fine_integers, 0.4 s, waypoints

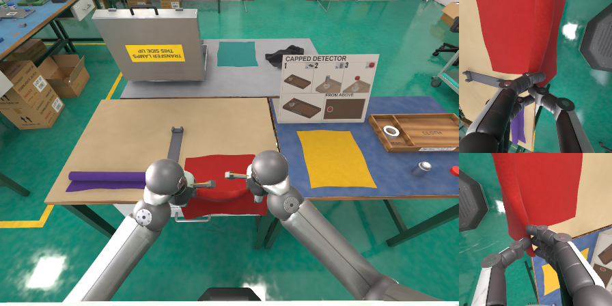R 465 -85 934, 36 0 -93, 93 -1 36, 0, tips 0 -16 142, 23 -6 144, 0 0 147, -23 4 145. L 440 132 928, 34 0 -94, -94 1 -34, 0, tips 0 -4 141, 23 6 143, 0 -19 147, -23 -7 144. Base. Head 0 52. Camera 128 0 1524, 62 0 -78, 0 -100 0
46547,-8481,93355,20316,20128,3829,0,0,-1649,14227,2303,-637,14356,0,-44,14669,-2303,446,14459,43996,13173,92763,-20259,20425,-3513,0,0,-358,14138,2303,605,14307,0,-1914,14706,-2303,-654,14402,0,0,0,-24,9008

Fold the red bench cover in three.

54004,-8388,92870,19838,19866,4441,0,0,-1344,14078,2303,-606,14343,0,-592,14374,-2303,438,14462,51355,13174,92094,-19965,19965,-4200,0,0,-853,13842,2303,524,14402,0,-1031,14425,-2303,-643,14404,2,-28,-2,-30,9006
